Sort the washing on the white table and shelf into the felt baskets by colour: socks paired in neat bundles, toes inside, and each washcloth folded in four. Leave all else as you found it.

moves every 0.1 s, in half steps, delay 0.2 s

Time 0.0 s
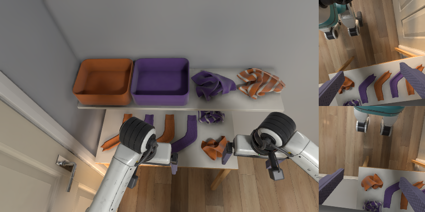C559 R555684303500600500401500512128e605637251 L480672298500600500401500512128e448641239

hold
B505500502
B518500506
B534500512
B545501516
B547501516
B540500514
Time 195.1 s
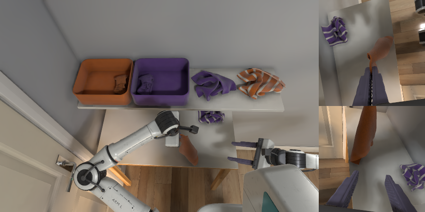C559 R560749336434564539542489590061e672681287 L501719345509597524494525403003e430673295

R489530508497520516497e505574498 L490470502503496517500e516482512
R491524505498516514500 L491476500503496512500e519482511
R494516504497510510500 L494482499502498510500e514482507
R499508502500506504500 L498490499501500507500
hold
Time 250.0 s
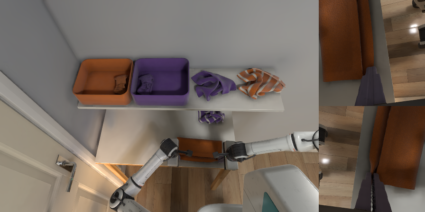C559 R556791337487598514507487599004e625681318 L501791342514598511493512401000e441744284

L503490490492500516500e515484538
L502494492495498511500e507488523
hold
hold
hold
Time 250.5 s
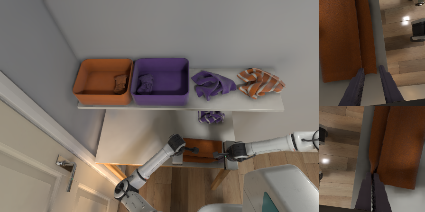C559 R556791337487598514507487599004e625681318 L501788340502600505493505400034e444742291

hold
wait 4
L502506501501500503496
L504514500501500503495e498494504
L504516500e494490504
L501514498502500501500e493492501
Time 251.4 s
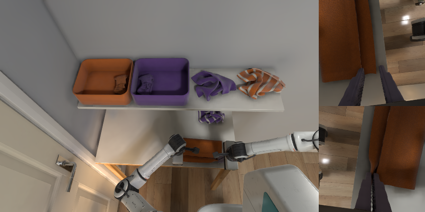C559 R556791337487598514507487599004e625681318 L502789340501600506493506400034e444741292

L501510498
hold
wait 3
L500506500498500499493
L501504503500500500490
L500504504502500501490
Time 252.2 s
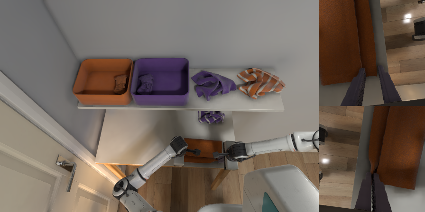C559 R556791337487598514507486599004e625681318 L502791341501600507494507400029e443740292

L500504504502500501490
L500504504503500499490
L500506504503500499500
L499506502502500501497
hold
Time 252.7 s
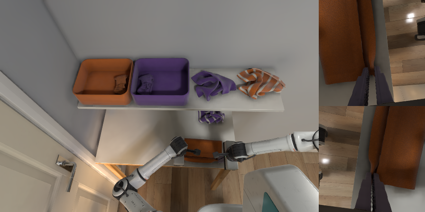C559 R556791337487598514507486599004e625681318 L502791342501599510494510401013e443740291

hold
L498506499498500499497
hold
L499506497497500501497
hold
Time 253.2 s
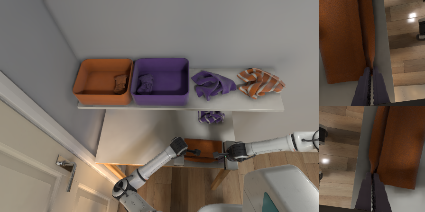C559 R556791337487598514507487599004e625681318 L502791342501599511493511401006e442740291

hold
hold
R501490507 L497492501503502495500
R503476512504500502500 L498476504504502491507
R503458517506500501500 L500456509507500490500
R501444516506500501500 L500442513509500491500
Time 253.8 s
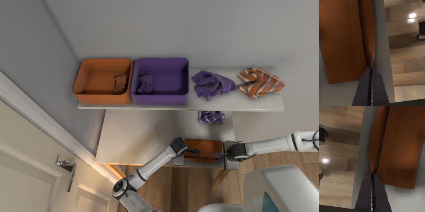C559 R556789338486598515507486599004e627679317 L502789343503599512493513401004e441739290

R499438515506500501500e511458487 L500438513509502495500
R501440512507498499500e507456486 L501438512507500499500
R503440512507500499500 L501438512507500499500e494468522
R501440512507500499500 L501440512507500499500e489458523
R501438507507500499500 L501440507506500501500e487454523
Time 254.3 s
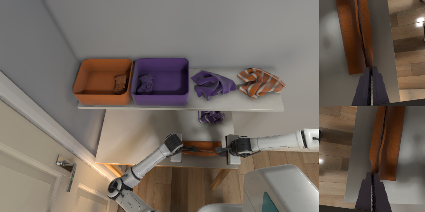C559 R556773342486597521506480598004e630669314 L502773346509598520494520402005e438733294

R501438503 L499440502504500500500e486450520
R501440498502500501500 L499438497503500499500e482440518
R498440495502500501500 L498438495e483438516
R499440493 L499440493e487440514
R500440491 L500440491502500501500e490450511
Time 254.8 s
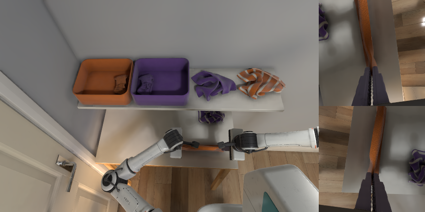C559 R557756343486596525507475597004e633660309 L502756347509597524493525403005e434718299

R501440489501500498500 L500440491e493450510
R501440489 L499440488e490444506
R499442484 L499442484e487440500
R499444479 L499444479e487442496
R498452472 L497452474
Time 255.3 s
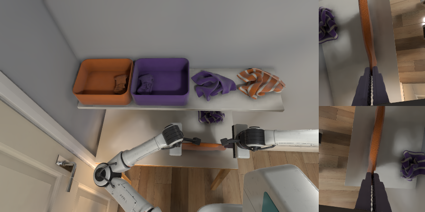C559 R556739340486596526506474596004e635652303 L502739344508596525493526404005e432702301

R499464466e503488488 L496462467e491470491
R497482461e505484485 L497482461e485474481
R498498459e501482485 L498498459
R498506463 L498504463
R499504475 L498504472
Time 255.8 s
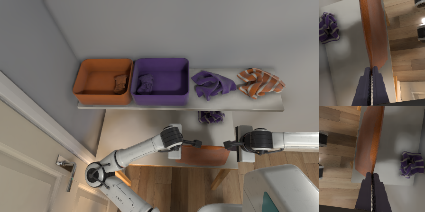C559 R556730331486595526507474596004e637647299 L501730335508596525493526404005e429693298

R500502487
hold
L500500500
hold
R500500500502500501500
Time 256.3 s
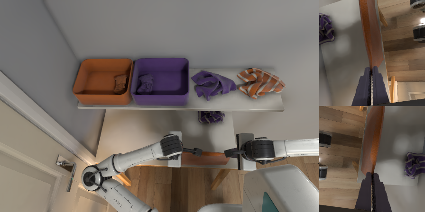C559 R556730326486596526506475597004e637646298 L501730330508596525493526404005e428693297

hold
hold
hold
hold
hold
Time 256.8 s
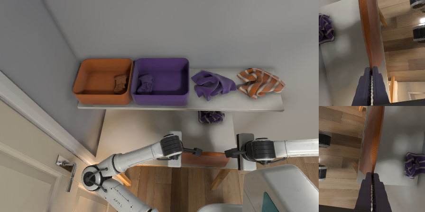C559 R556730326486595527507474596004e637646298 L501730330508596525493526404005e428693297

hold
hold
hold
hold
hold
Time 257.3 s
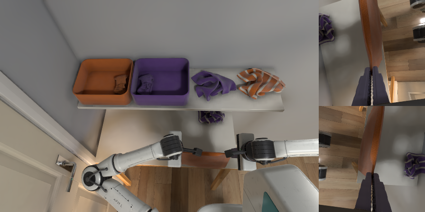C559 R556730326486595527507474596004e637646298 L501730330508596525493526404005e428693297

hold
hold
hold
hold
hold
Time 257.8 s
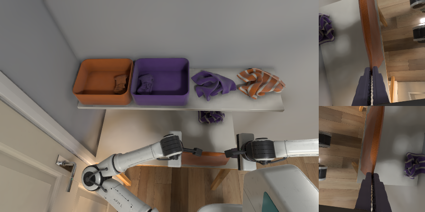C559 R556730326486595527507474596004e637646298 L501730330508596525493526404005e428693297

hold
hold
hold
hold
hold
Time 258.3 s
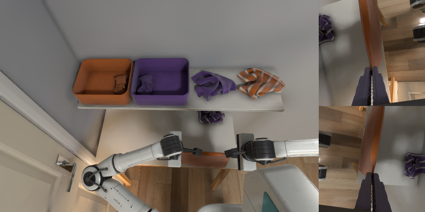C559 R556730326486595527507474596004e637646298 L501730330508596525493526404005e428693297

hold
hold
hold
hold
hold
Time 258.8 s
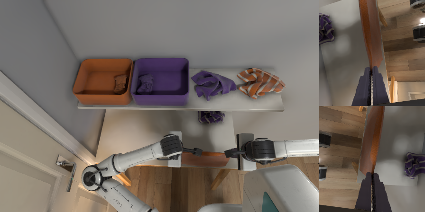C559 R556730326486595527507474596004e637646298 L501730330508596525493526404005e428693297

hold
R499510488 L499510488
R499520479 L498520477501500498500
R500536482 L498536481503500499500
R500546496503500499500 L500546496503500499500
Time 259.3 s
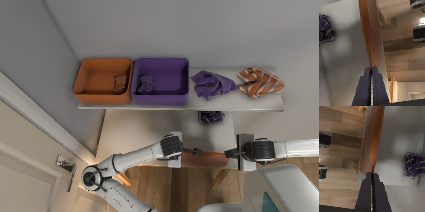C559 R556732325486595527507474596004e636646298 L501732328508596525493526404005e426694295

R501540521506500501500 L501540521504500500500
R502526541507500499500 L501528543507500499500
R504516555507500499500e493510510 L504516555509500500500
R503512562509500500500 L503512562509500500500
R503516562511500501500 L505516563510500498500
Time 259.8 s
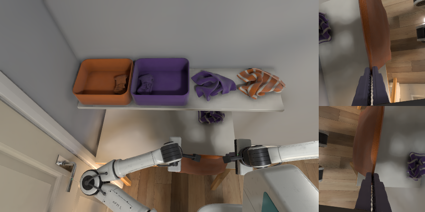C559 R556741329487594530506470595004e634649302 L501742333509595529494530405005e426699294

R505522558512500499500 L505522558512500499500
R504528555513500500500 L504528555513500500500
R503534553513500500500 L503534553513500500500
R503534553514500498500 L502536552514500498500
R503536553514500498500e481516517 L502536552516500499500
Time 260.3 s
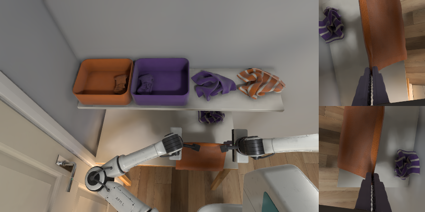C559 R557748346487591540506461592004e632654306 L502748349509592538494539408005e428703297

R502538550515500501500 L502536550516500499500
R505538549516500499500 L505538549516500499500
R504540546516500499500 L504540546516500499500
R502538546518500500500 L502540546516500499500
R502536541516500499500 L502536541516500499500e503514499
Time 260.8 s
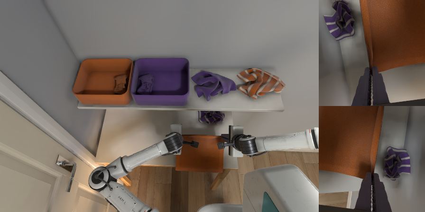C559 R558758360488585552505449586004e627661311 L503758363510586551494551414005e429709297

R504530538512500499500 L503530535513500500500
R504522529509500500500 L502522528510500498500
R501518521 L501518521505500498500
R500510509503500499500 L499510511
hold
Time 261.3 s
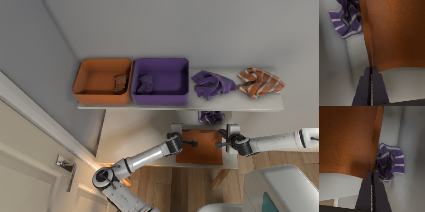C559 R559767370488578561505439579004e625670315 L504767373511579560495561421005e431713297

hold
hold
hold
R500500513 L499500511501502498500
R500500522502502501500 L499500520502502496500
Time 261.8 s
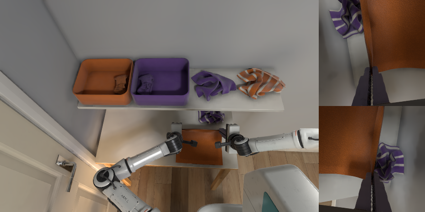C559 R559768370488578561505439579004e625670315 L504768374511579560495561421005e431713297

R499502511e507516503 L498500513500504496500
R498502495e514518502 L497502496500504496500
R499504475 L496504476501504494500
R497508461 L496510458501504494500
R497516456 L495516455500504496500
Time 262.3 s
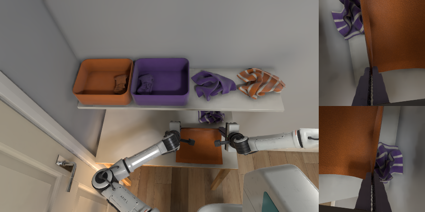C559 R558768371488578562506438578004e626673316 L504768374517578560495562421005e428713294

R499524457 L498522459498504495500
R498526459 L497526461498504495500
R497526461 L497528461500504496500
R499528462 L497528461500504496500
R498532463e488520507 L498530463
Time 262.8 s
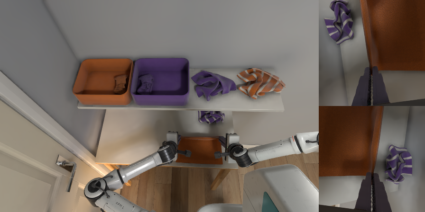C559 R557774359488578562506438578004e626677317 L503774363523577559495562421005e423713285

R497532465 L497532465499502497500
R497532465 L497532465500504496500
R500530469 L498530468
R500526473 L498526472501502498500
R499520479 L499520479
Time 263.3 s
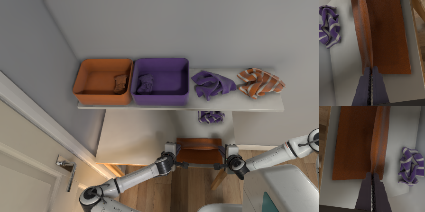C559 R557783349489578562506438578004e623684319 L502783353527577558495562421005e420713278

R498514486 L498514486
R499508493 L499508493
L499502497498500499500
L500500500
hold
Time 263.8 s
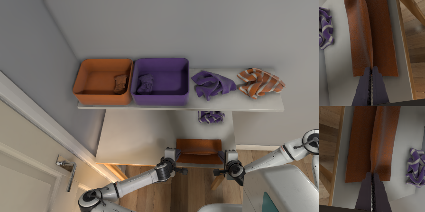C559 R556786346489578562506438578004e621688320 L502786349528577558495561421005e419713276

hold
hold
R502500501
hold
R502500501
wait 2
R500500491498500499500 L498502490
R500502482496500500500 L498502481497500501500
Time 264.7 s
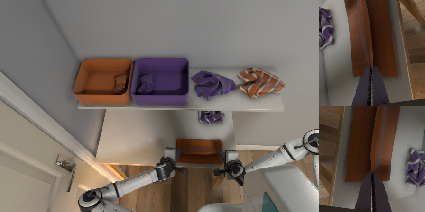C559 R557786346488578562506438578004e622688319 L502786349528577558495561421005e419713276

R499504475493500501500 L496504476493500501500
R498508472493500501500e497496501 L497508474491500500500
R498508477494500499500 L498508477493500501500
R500506482494500499500 L498508481495500502500
R501504489 L498504490
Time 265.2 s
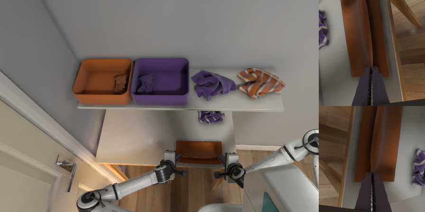C559 R556788340488581558506443582004e621687320 L501788343528580554495557418005e418712275

hold
L500500500
R500500500 L500500500
hold
R499498497 L499498497
R500496496 L498494495
R500496496 L500496496
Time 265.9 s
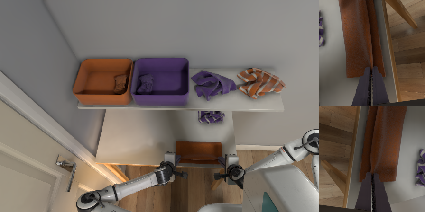C559 R556788338488582556506444583004e621688320 L501788342528580553494556417005e418712274

R501498498
hold
hold
R500500500500500500519 L500500500500500500518
hold
hold
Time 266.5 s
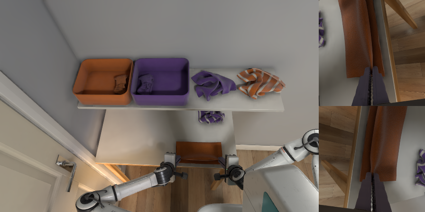C559 R556787338488582556506444583004e621687320 L501788341528580553494556417005e418712274

hold
hold
R500500500
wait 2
R511494496497500501500 L487494498496500500500
R521486493493500501500 L477486498491500500503
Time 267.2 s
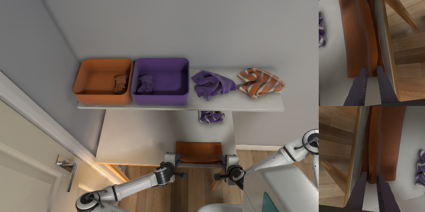C559 R556787338488582556506444583023e621687320 L501787341528580553494556417023e418712274

R523474498485500499500 L478472500487498505500
R518462504479502498500 L484462506480496508506
R513456504476502499500 L492458507476494508500
R509458504480500499500e525446481 L499460506476490508500
R512472503489500499500e516464485 L511474505480482504500
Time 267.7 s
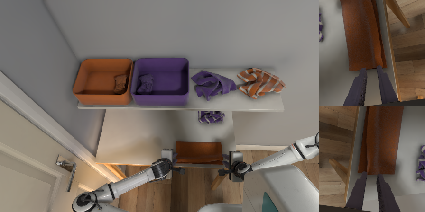C559 R561781337489588545506455589023e630676316 L496781342523587543494545411029e418708276

R516488503500500500503e515486492 L521490508486472498500e525510550
R520498501504500500500 L525498508488468497500
R520498501504500500504 L525498508488468497504
R519496502504500500500 L527498509487468496500
R519496502505500498505 L526498510488468497505
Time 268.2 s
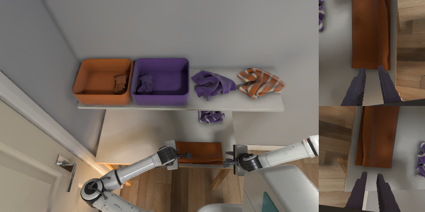C559 R565775338488590541506460591023e635672313 L501776343515594532515530406029e425711289

R520496501505502498500 L525498508488468497500
R518496500504500500500 L525498508488468497507
R519496502504500500500 L527498509488468497500
R519496502504500500503 L528496507488468497500
R518496500504500500500 L526496506488468497500
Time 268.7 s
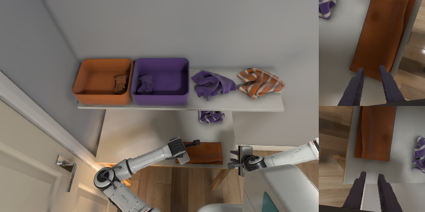C559 R570774339489589545506455589028e640671311 L508775346510597524545517412036e434715300

R520496501507500499500 L526498506488468497500
R520496501 L527498509488468497500
R517496502504500500500 L526498506488468497504
R514498502e521514493 L524504505490468497500
R513498504500500500504e522518491 L521512503492468498505
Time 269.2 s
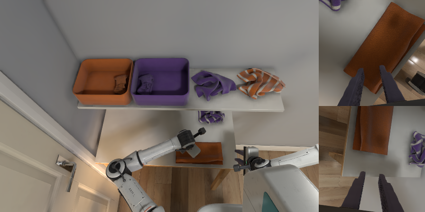C559 R575773339489586549506451587031e645672309 L516774348507599515570506429036e444717308

R513498504500500500500 L521516503493466501500
R512498503500500500505 L519516502493466501500
R510498503e514506494 L520516501493466501500
R511498505e517510493 L519516502493466501503
R511498505e515506492 L521514503493468501500
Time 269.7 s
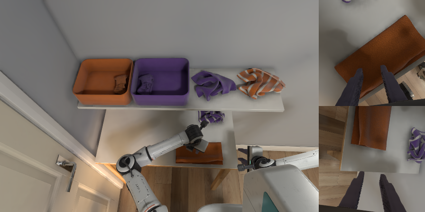C559 R579772340489586550505450587036e650674306 L522778349503600508589501455041e452721313

R512498503 L521514502493468501500
R510498503 L519514502495470502500
R510498503500500500503e515512492 L516512503495474502500
R507498503e517518493 L513510502496480500500
R504500502e511516496 L509506500497486501500
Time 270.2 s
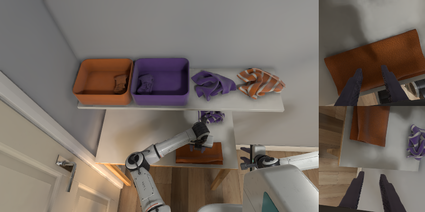C559 R582772341489586550505450587036e654676304 L527782349500600502599500484044e460724316

R502500501
L500502500500498500500
L500500500
hold
hold
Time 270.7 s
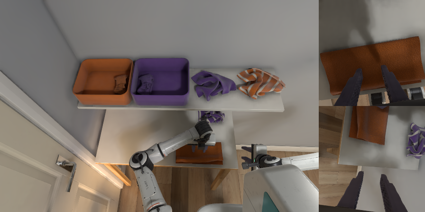C559 R583772341489586550506450587039e656678303 L528783349500600500600500493044e462724316

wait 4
R498500499
hold
hold
hold
L500508500
L501514498
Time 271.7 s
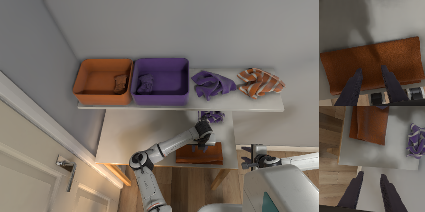C559 R583772341489586550506450587039e656678304 L529783349500600500600500493044e462724316

L501518498500498500500
L501520498
L501522498500498500500
L500522500
L500520500
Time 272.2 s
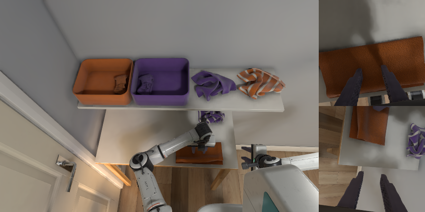C559 R583772341489586550506450587039e656678304 L529788349500600500600500495044e462726315

L501514498
L501508498
hold
hold
L501506498500498500492
hold
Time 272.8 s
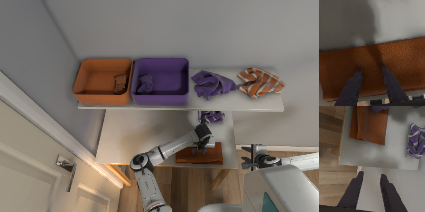C559 R583772341489586550506450587039e656678304 L529790349500600500600500495044e462727315

hold
hold
hold
hold
L498506499498500499492
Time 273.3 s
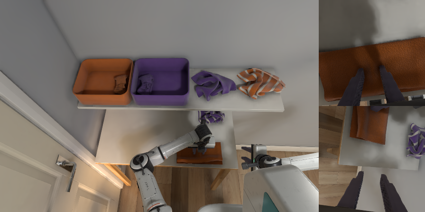C559 R583772341489586550506450587039e656678304 L529790349500600501600500496036e462728315

hold
L498506499
hold
L498506499500500500493
hold
hold
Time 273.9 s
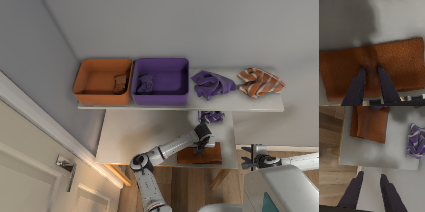C559 R583772341489586550506450587039e656678304 L529790349500600500600500496022e462728315

hold
L498506499499500502493
hold
hold
hold
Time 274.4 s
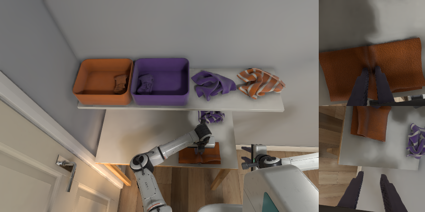C559 R583772341489586550506450587039e656678304 L529790349500600500600500496016e462728315

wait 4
L498506499500500500497
hold
hold
L498506499499500502497
hold
L498506499500500500497
hold
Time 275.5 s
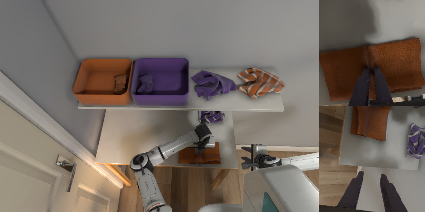C559 R583772341489586550506450587039e656678304 L529790349500600500600500495012e462727315

hold
hold
L498506499499500502497
L498506499499500502507
L498506499500500500507
hold
